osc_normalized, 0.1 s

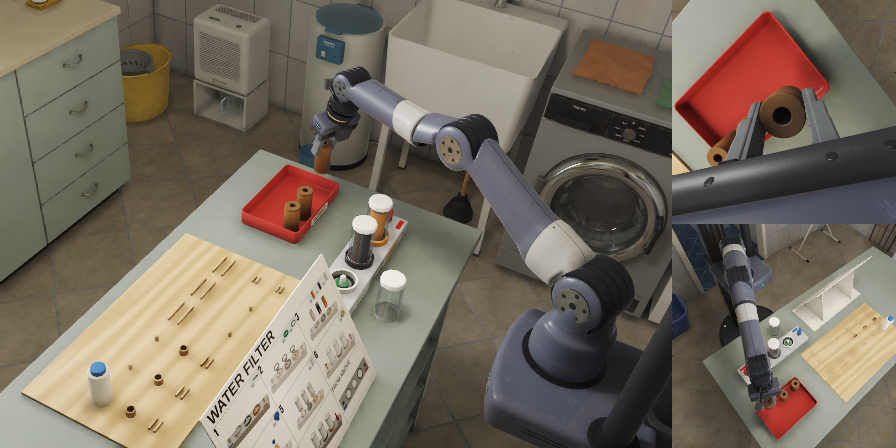R 745 -314 171, 30 -14 -94, -42 -91 0, 37. Base. Camera 151 1101 1198, 27 -72 -64, -90 -43 10

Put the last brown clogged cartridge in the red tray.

[0.004, 0.005, -0.054, 0.000, 0.000, 0.000, 1.00, 0.000, 0.000, 0.000]
